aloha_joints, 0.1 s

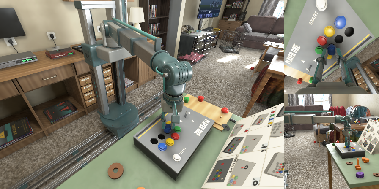R joints 23 89 184 184 0 -89 25, 813 -318 99, 0 0 -100, -74 -67 0, 24. Torso joints 648. Base. Camera 1004 -672 513, -57 60 -57, 72 69 1
[0.395, 1.557, 0.184, 0.184, -0.002, -1.561, 0.441, 0.25, 0.648, 0.000, 0.000, 0.000]

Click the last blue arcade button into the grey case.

[0.395, 1.535, 0.184, 0.184, -0.002, -1.539, 0.441, 0.12, 0.648, 0.000, 0.000, 0.000]
